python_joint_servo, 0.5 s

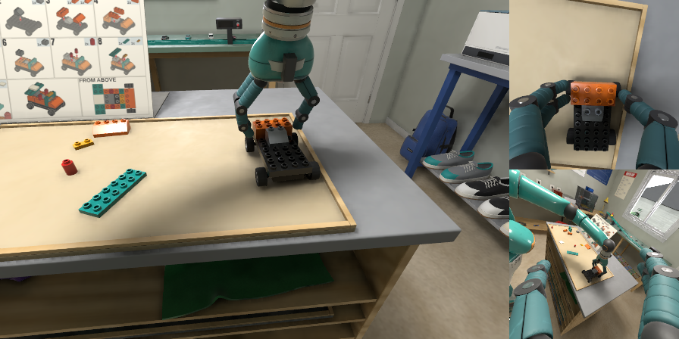R joints 11 56 52 139 124 -74 53, 289 -242 408, 45 86 -23, 84 -33 43, 126, tips 0 -75 146, 12 74 147, -12 74 147. L joints 91 23 -77 64 -109 79 -12, 585 11 60, 23 7 -97, 27 -96 0, 71, tips 0 45 146, 12 -44 147, -12 -43 146. Torso joints 472. Base. Head 5 35. Camera 195 8 240, 81 7 -58, 9 -100 0
right.servo_j([0.186, 0.983, 0.916, 2.418, 2.159, -1.284, 0.916])
right.gripper.move(0.126)
right.move_thumb(0.000, -0.075, 0.146)
right.move_index(0.012, 0.074, 0.147)
right.move_middle(-0.012, 0.074, 0.147)
left.servo_j([1.584, 0.395, -1.344, 1.123, -1.910, 1.373, -0.212])
left.gripper.move(0.071)
left.move_thumb(0.000, 0.045, 0.146)
left.move_index(0.012, -0.044, 0.147)
left.move_middle(-0.012, -0.043, 0.146)
torso.move(0.472)
base.move(0.000, 0.000, 0.000)
head.move(0.090, 0.619)

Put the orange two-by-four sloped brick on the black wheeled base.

right.servo_j([0.186, 0.983, 0.914, 2.419, 2.158, -1.283, 0.917])
left.servo_j([1.580, 0.441, -1.345, 1.204, -1.936, 1.359, -0.168])
left.move_index(0.012, -0.045, 0.147)
left.move_middle(-0.012, -0.044, 0.146)
